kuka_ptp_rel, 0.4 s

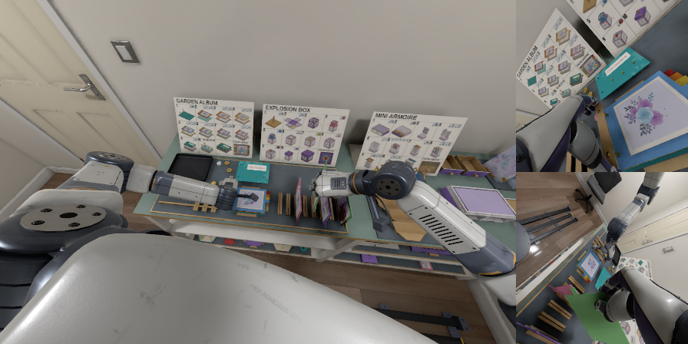R joints 44 45 -59 118 73 -62 -52, 450 -75 252, 35 6 -93, -25 97 -3, 0, tips 16 42 124, 21 56 126, 4 54 125, -12 50 121, -27 50 109. L joints 42 52 -94 110 4 -76 103, 424 270 55, -2 13 -99, -94 -35 -3, 96, tips 15 21 118, 21 -113 120, 4 -111 122, -12 -107 122, -28 -104 102. Torso joints 820. Base. Head 21 55. Camera 118 26 771, 54 20 -82, 36 -93 0

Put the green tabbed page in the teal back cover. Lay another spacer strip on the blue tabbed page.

R: PTP_REL {A1 0.01, A2 -0.14, A3 -0.07, A4 0.02, A5 -0.17, A6 -0.03, A7 0.17}
R: SET_thumb({thumb_x -1.2, thumb_y 0.0, thumb_z 1.0})
R: SET_middle({middle_x 0.2, middle_y -1.0, middle_z 0.0})
L: PTP_REL {A1 -0.31, A2 -0.27, A3 -0.02, A4 -0.58, A5 -0.28, A6 0.31, A7 0.18}
